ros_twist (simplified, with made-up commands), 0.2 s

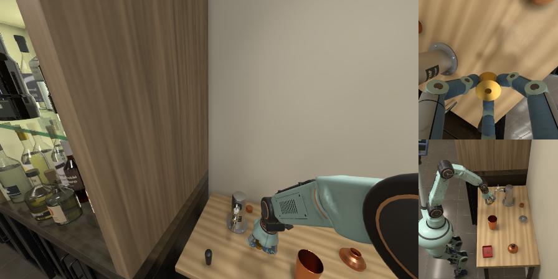R 447 -7 143, 26 -1 -97, -89 38 -24, 29, tips 0 -23 146, 20 11 146, -19 11 146. Camera 66 207 727, 94 -3 -34, -3 -100 0

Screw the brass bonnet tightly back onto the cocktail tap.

twist: {linear: {x: 0.090, y: 0.057, z: 0.236}, angular: {x: -0.06, y: -0.65, z: 0.36}}
gripper: {position: 0.014}
thumb: {thumb_x: 0.000, thumb_y: 0.000, thumb_z: 0.000}
index: {index_x: 0.000, index_y: 0.000, index_z: 0.000}
middle: {middle_x: 0.000, middle_y: 0.000, middle_z: 0.000}
